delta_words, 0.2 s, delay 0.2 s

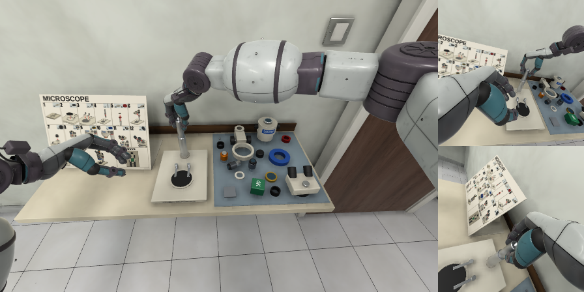R -149 427 583, 0 100 0, -74 0 67, 14, tips 20 40 153, 34 76 155, 9 72 154. L -275 392 349, 70 70 15, 20 0 -98, 32, tips 21 -32 153, 33 -84 155, 9 -84 154. Base. Head -3 43. Camera 1352, 0 68 73, 100 0 0

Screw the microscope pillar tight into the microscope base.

R left 2 up 1 cw 34 close 14t503520494i498489496m499493497 L down 1 open 1t500500500i500500500m500500499 B500500500
